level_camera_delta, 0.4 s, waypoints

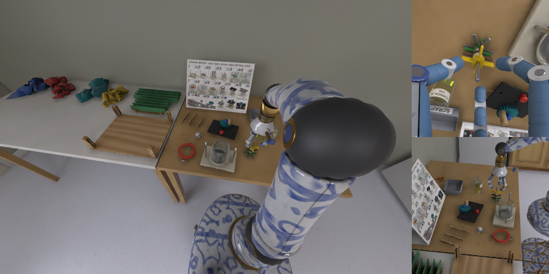R 231 514 393, 0 100 0, -91 0 42, 50, tips 0 -34 146, 28 16 146, -29 17 146. Base. Camera 625, 0 77 63, 100 0 0

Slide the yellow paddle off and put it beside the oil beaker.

R500538500500500500502t500499501i501501501m500501501
